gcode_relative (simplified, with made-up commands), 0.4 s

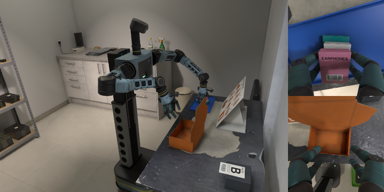R 420 -216 227, 41 14 -90, 6 -99 -12, 69, tips 18 -43 131, 19 43 131, -19 43 131, -19 -43 131. L 437 425 21, 0 0 -100, -21 -98 0, 54, tips 19 34 131, 19 -37 131, -19 -41 131, -19 35 131. Base. Camera 837 -1270 856, -46 79 -41, 87 48 -7

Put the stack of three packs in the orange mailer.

T2 G91 G1 X0.0 Y0.0 Z0.0 A0.0 B0.0 C0.0 S56.1
T2 M100 (thumb) 0.0 2.1 0.1
T2 M100 (index) 0.0 -4.1 0.0
T2 M100 (ring) 0.0 -5.5 0.0
